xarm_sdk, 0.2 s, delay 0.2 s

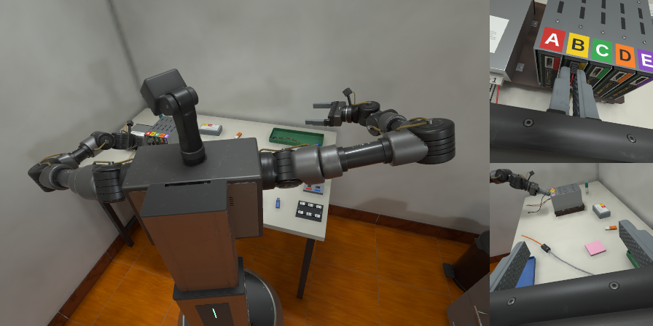R 411 -428 353, 48 86 -19, 88 -47 6, 110. L 643 354 127, 76 -31 -57, -37 -93 0, 6. Base. Camera -497 -134 910, 75 0 -66, -6 -100 -6
right.set_servo_cartesian([411.4, -428.5, 353.2, 162.1, -78.2, 79.2])
right.set_gripper_position(850)
left.set_servo_cartesian([642.6, 353.8, 126.5, -179.8, -55.3, -22.1])
left.set_gripper_position(46)
base.move(0.0, 0.0, 0.0)

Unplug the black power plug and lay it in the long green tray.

right.set_servo_cartesian([409.5, -426.6, 354.3, 161.4, -78.2, 79.8])
left.set_servo_cartesian([610.9, 368.3, 140.6, -180.2, -55.0, -21.1])
left.set_gripper_position(0)
base.move(-0.2, 0.0, 0.2)
